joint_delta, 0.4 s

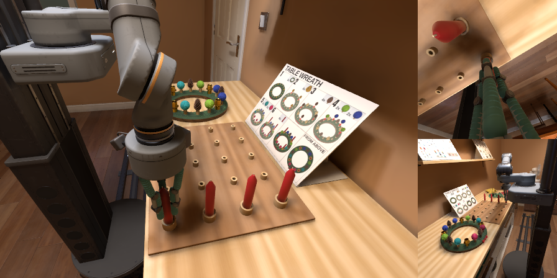R joints -17 97 66 81 -10 38 -97, 289 -380 75, 0 0 -100, 14 -99 0, 21. Torso joints 885. Base. Camera 309 -669 457, 20 80 -56, 97 -23 3

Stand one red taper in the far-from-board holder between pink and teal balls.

R499501490505499506498496 B500500500
